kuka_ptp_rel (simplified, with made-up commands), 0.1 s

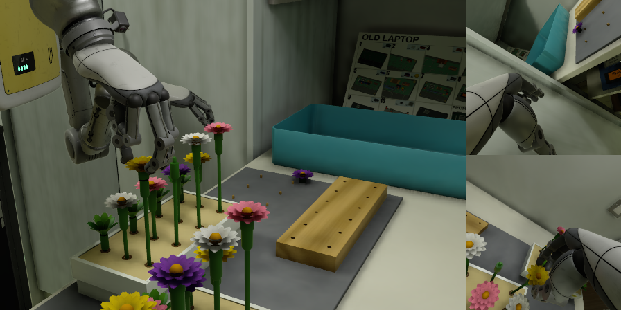R joints 68 99 -63 120 -112 71 -109, 525 -414 230, 0 0 -100, 90 -44 0, 35, tips 14 23 134, 27 74 136, 7 74 136, -11 46 61. L joints -1 7 -45 139 -51 -110 26, 396 207 71, 11 37 -92, -95 -24 -21, 104, tips 9 10 133, 25 -112 135, 6 -113 135, -11 -113 131. Torso joints 715. Base. Camera 769 -1013 459, -19 92 -34, 98 20 -1

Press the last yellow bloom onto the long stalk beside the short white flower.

R: PTP_REL {A1 -0.22, A2 -0.11, A3 -0.10, A4 0.01, A5 -0.28, A6 -0.18, A7 0.18}
R: GRIP(20.1)
